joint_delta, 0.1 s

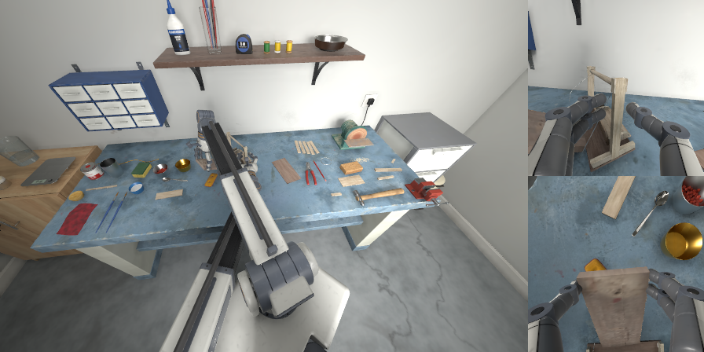R joints 27 95 249 17 -97 -12, 669 -401 113, 9 28 -96, 98 -22 3, 85, tips 0 -54 146, 12 48 147, -12 49 147. L joints -63 76 264 61 26 33, 537 -581 114, 76 -65 -2, -65 -76 1, 27, tips 0 23 146, 12 -21 147, -12 -22 147. Torso joints 580. Camera 10 -64 750, 41 -53 -74, -79 -61 0

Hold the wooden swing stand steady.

R500500500500500500485t500528498i500478498m500477498 L500501502501499499501t500500500i500500500m500499500
